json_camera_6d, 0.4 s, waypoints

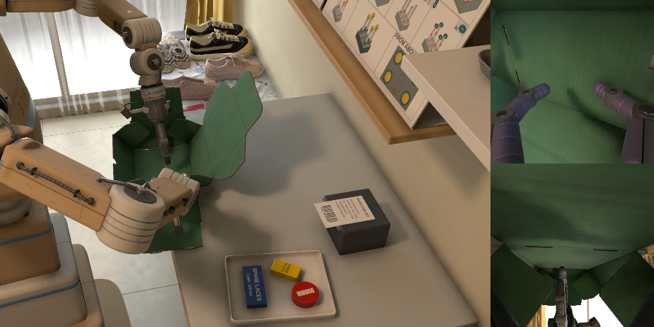R -186 79 1470, -21 7 97, -97 14 -22, 126, tips 0 -101 126, 0 102 129. L -200 -20 1552, 16 95 25, -22 -22 95, 51, tips 0 33 145, 0 -35 147. Base. Camera 1873, 2 -76 -65
{"right": {"position": [-0.186, 0.079, 1.470], "rotation": [0.154, 0.987, -0.038, -0.965, 0.142, -0.220], "gripper": 0.126, "thumb": [0.000, -0.101, 0.126], "index": [0.000, 0.102, 0.129]}, "left": {"position": [-0.200, -0.020, 1.552], "rotation": [-0.964, 0.205, -0.171, -0.215, -0.217, 0.952], "gripper": 0.051, "thumb": [0.000, 0.033, 0.145], "index": [0.000, -0.035, 0.147]}, "base": [0.000, 0.000, 0.000]}

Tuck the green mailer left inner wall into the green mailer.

{"right": {"position": [-0.189, 0.074, 1.478], "rotation": [0.121, 0.992, -0.036, -0.982, 0.115, -0.149], "gripper": 0.126, "thumb": [0.000, -0.101, 0.126], "index": [0.000, 0.102, 0.129]}, "left": {"position": [-0.202, -0.014, 1.556], "rotation": [-0.963, 0.203, -0.175, -0.217, -0.203, 0.955], "gripper": 0.067, "thumb": [0.000, 0.049, 0.148], "index": [0.000, -0.034, 0.147]}, "base": [0.000, 0.000, 0.000]}
